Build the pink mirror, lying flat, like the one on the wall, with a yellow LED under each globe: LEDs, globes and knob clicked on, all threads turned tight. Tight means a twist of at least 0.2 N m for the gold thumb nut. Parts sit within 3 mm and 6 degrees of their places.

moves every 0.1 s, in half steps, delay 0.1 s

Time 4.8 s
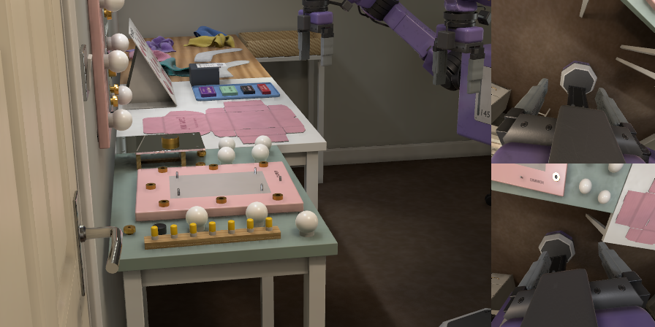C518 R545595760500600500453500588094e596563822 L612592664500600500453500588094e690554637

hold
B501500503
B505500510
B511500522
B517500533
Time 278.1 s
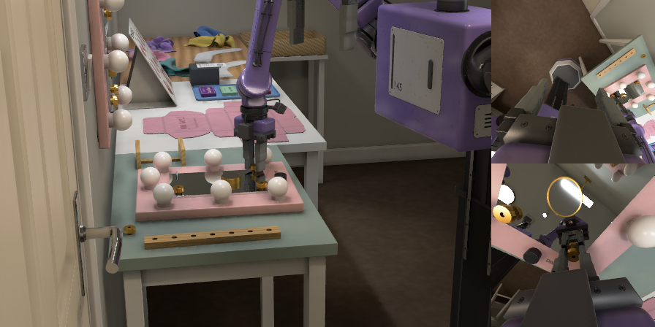C518 R504654718500600500428500570024e528518720 L531553575500600500427500568094e605516539

R501498502501654498500
R502498501500652500500
R502498501500652500500
R502498501500652500500
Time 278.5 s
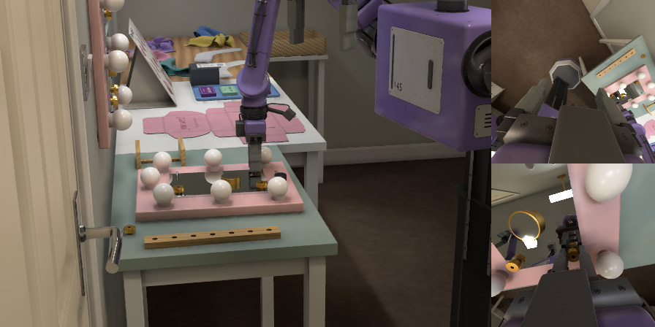C518 R504654718500600500513500599024e526518713 L531553575500600500427500568094e605516539

R502498501500652500500
R502498501500652500500
R502498501500652500500
R502498501500652500500
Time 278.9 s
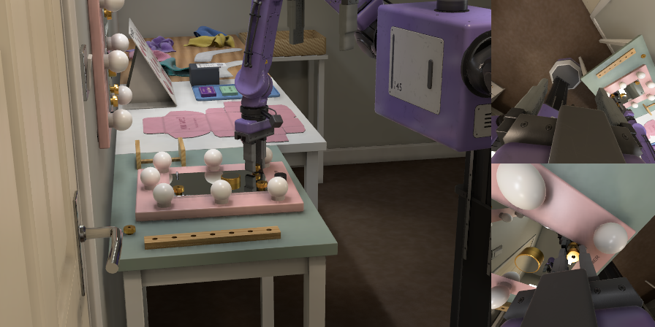C518 R504654718500600500582500557024e526518707 L531553575500600500427500568094e605516539

R502498501500652500500
R502498499500650500500
R502498499500650500500
R500498500500644500500
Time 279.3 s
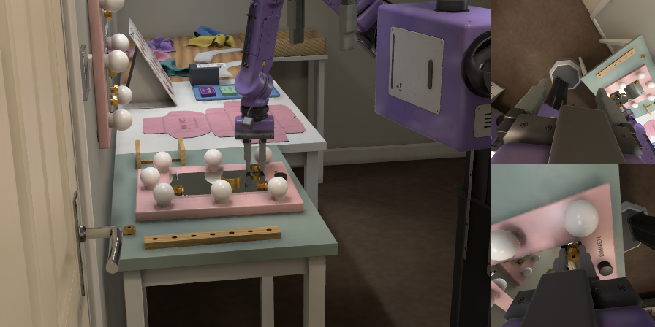C518 R504654718500600500599500489024e525519702 L531553575500600500427500568094e605516539

R500498500500606500500
R500498500500562500500
hold
hold
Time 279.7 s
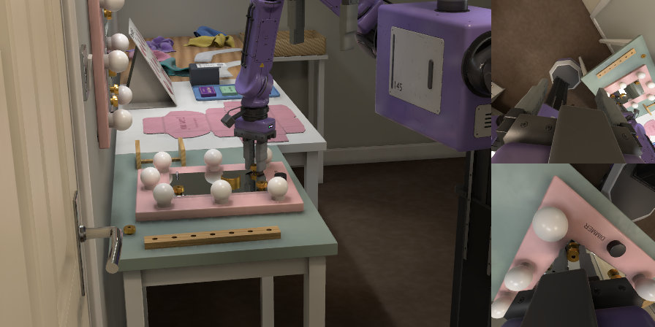C518 R504654718500600500578500437024e524520696 L531553575500600500427500568094e605516539

hold
hold
R500498500500454500511
R500498500500408500500
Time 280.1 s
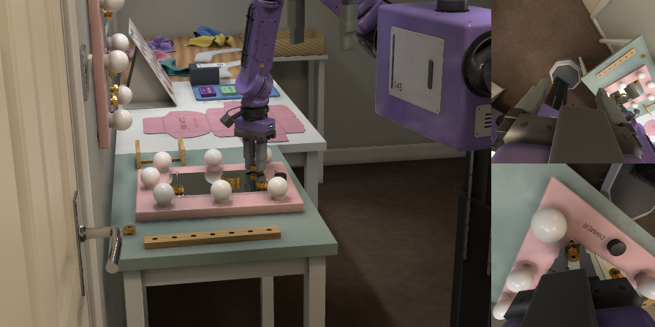C518 R504654718500600500580500439035e524520696 L531553575500600500427500568094e605516539

R500500500500370500500
R500500500500354500500
R500500500500350500500
R500500500500348500500
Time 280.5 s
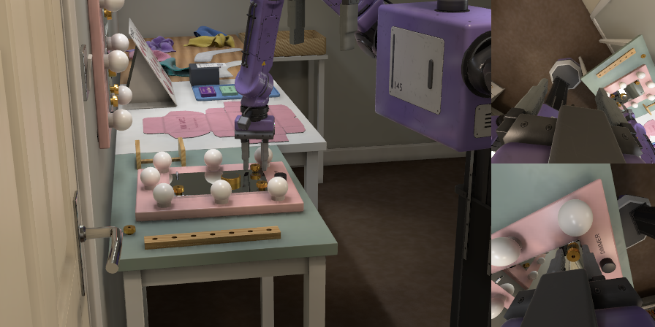C518 R504654718500600500600500508035e525519703 L531553575500600500427500568094e605516539

R501500498500348500500
R501500498500348500500
R501500498500348500500
R500500500500348500500
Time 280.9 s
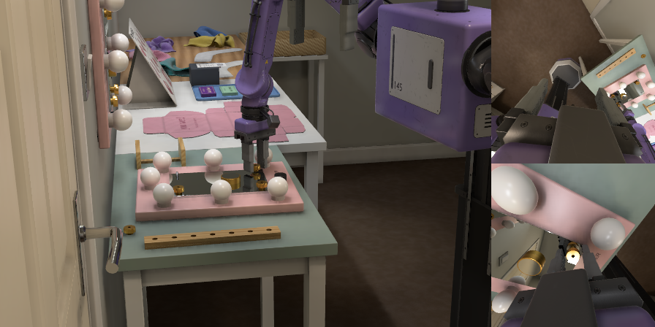C518 R505654718500600500569500572035e526518708 L531553575500600500427500568094e605516539

R500500500500348500500
R500500500500348500500
R500500500500350500500
R500498500500350500500
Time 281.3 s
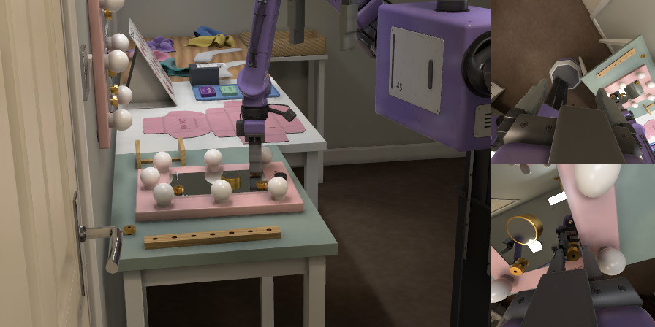C518 R504654718500600500493500600035e527518714 L531553575500600500427500568094e605516539

R500500500500350500500
R500500500500348500500
R500500500502348501500
R500500500502348501500
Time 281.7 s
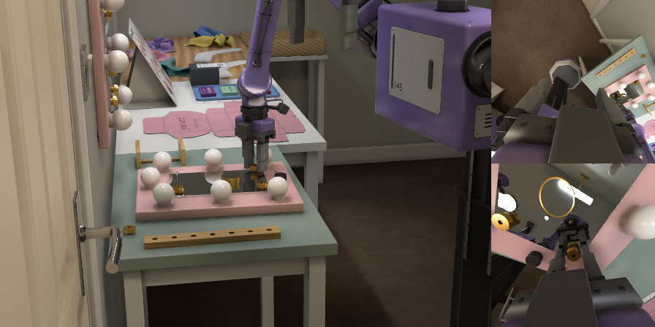C518 R504654718500600499416500554035e528518721 L531553575500600500427500568094e605516539

R500500500502348501500
R500500500500350500500
R499498502500350500500
R499498502500350500500
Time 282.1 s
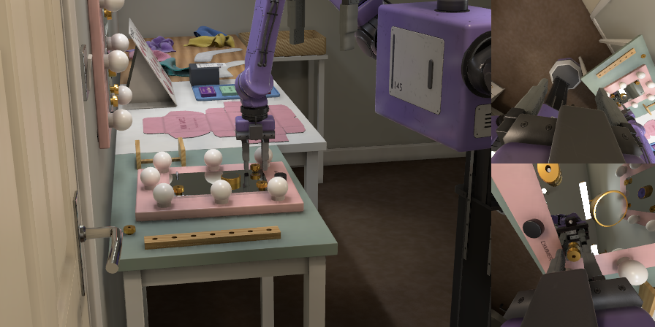C518 R505654718500600500401500485035e529519726 L531553575500600500427500568094e605516539

R499500502500348500500
R500500500500348500500
R498500499499348502500
R500500500499348502500
